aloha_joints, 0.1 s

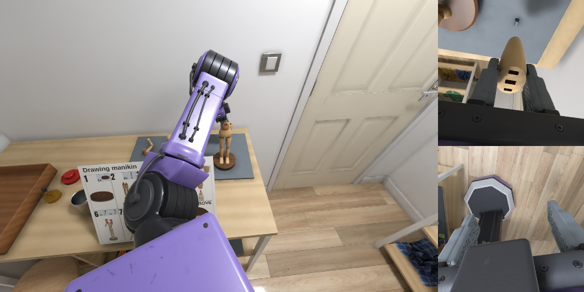R joints 170 -18 -20 112 45 -78 -5, 435 -300 371, 0 0 -100, 0 -100 0, 94. L joints 123 35 -46 72 74 -66 -95, 442 656 142, 34 -15 -93, 43 90 1, 33. Torso joints 825. Base. Head 62 47. Camera 88 71 722, 32 61 -73, 88 -47 0
[2.146, 0.610, -0.803, 1.253, 1.295, -1.154, -1.655, 0.35, 2.960, -0.317, -0.350, 1.948, 0.778, -1.364, -0.089, 1.00, 0.825, 0.000, 0.000, 0.000, 1.082, 0.813]

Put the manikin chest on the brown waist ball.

[2.301, 0.520, -0.917, 1.364, 1.272, -1.221, -1.626, 0.00, 2.962, -0.317, -0.350, 1.949, 0.778, -1.364, -0.089, 1.00, 0.825, 0.000, 0.000, 0.000, 1.081, 0.812]
